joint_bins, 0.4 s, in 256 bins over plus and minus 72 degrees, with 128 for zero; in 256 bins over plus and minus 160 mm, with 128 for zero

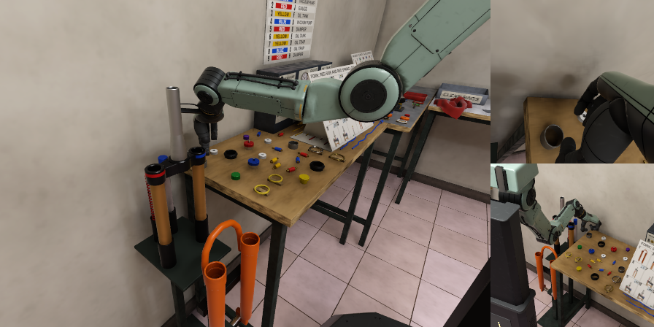R joints 0 26 65 -32 -69 58, 727 -87 255, 1 -3 -100, 62 -79 2, 26, tips 22 25 129, 22 88 131, 8 52 90, -13 48 80. Torso joints 768. Base. Camera 300 551 622, 35 -80 -48, -91 -42 3

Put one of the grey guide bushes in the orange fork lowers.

128 129 126 128 129 129 58 128 128 128 128 128 128 128 128 128 128 128 128 128 128 128 128
